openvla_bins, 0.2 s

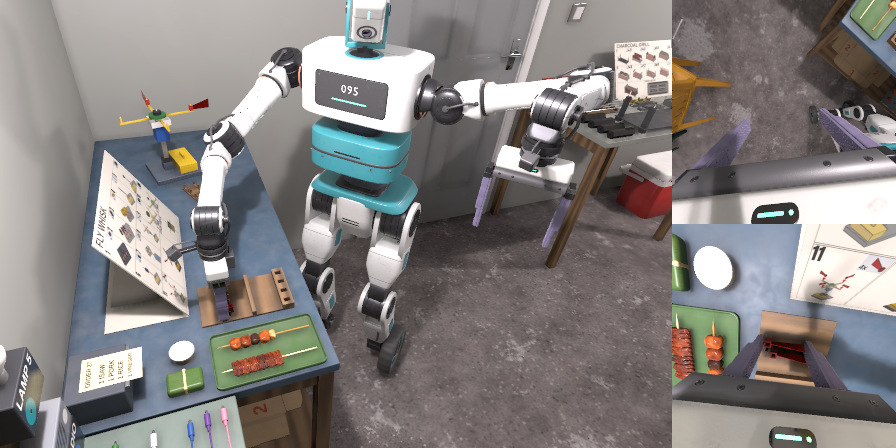R -287 198 1120, -5 80 60, -33 -58 74, 74. L 359 10 917, -5 80 60, -89 -30 33, 128. Base. Camera 871, 5 -79 -60

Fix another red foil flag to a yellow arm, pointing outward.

128 128 128 128 128 128 144 128 128 128 128 128 128 255 128 128 128
